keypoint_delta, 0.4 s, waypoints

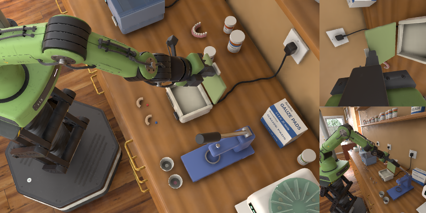R 145 988 518, 69 66 31, -60 75 -26, 0. Camera 2010, 0 93 38, 100 1 0

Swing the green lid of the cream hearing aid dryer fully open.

R486498494500500500500500500
